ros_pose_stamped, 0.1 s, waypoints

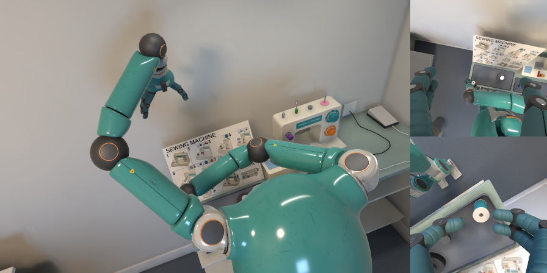R 266 252 82, 0 0 -100, 49 87 0, 40, tips 0 -29 130, 12 28 130, -12 28 131. L 423 230 601, 27 6 -96, 14 -99 -2, 126, tips 0 75 145, 12 -74 147, -12 -74 147. Base. Camera -406 251 1136, 75 -12 -65, -29 -94 -17
right_pose: {position: {x: 0.2659, y: 0.2522, z: 0.0818}, orientation: {x: -0.255, y: -0.967, z: -0.001, w: 0.001}}
right_gripper: {position: 0.0399}
right_thumb: {thumb_x: 0.0000, thumb_y: -0.0292, thumb_z: 0.1296}
right_index: {index_x: 0.0115, index_y: 0.0276, index_z: 0.1302}
right_middle: {middle_x: -0.0115, middle_y: 0.0280, middle_z: 0.1305}
left_pose: {position: {x: 0.4232, y: 0.2302, z: 0.6013}, orientation: {x: -0.988, y: -0.069, z: -0.140, w: 0.022}}
left_gripper: {position: 0.1261}
left_thumb: {thumb_x: 0.0000, thumb_y: 0.0751, thumb_z: 0.1454}
left_index: {index_x: 0.0115, index_y: -0.0741, index_z: 0.1465}
left_middle: {middle_x: -0.0115, middle_y: -0.0741, middle_z: 0.1465}
base: {forward: 0.0000, left: 0.0000, turn_left: 0.000}

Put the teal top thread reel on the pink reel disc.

right_pose: {position: {x: 0.2731, y: 0.2534, z: 0.0492}, orientation: {x: -0.255, y: -0.967, z: -0.001, w: 0.002}}
right_gripper: {position: 0.0398}
right_thumb: {thumb_x: 0.0000, thumb_y: -0.0287, thumb_z: 0.1296}
right_index: {index_x: 0.0115, index_y: 0.0277, index_z: 0.1301}
right_middle: {middle_x: -0.0115, middle_y: 0.0281, middle_z: 0.1304}
left_pose: {position: {x: 0.4235, y: 0.2308, z: 0.6006}, orientation: {x: -0.988, y: -0.069, z: -0.138, w: 0.021}}
base: {forward: 0.0000, left: 0.0006, turn_left: 0.000}
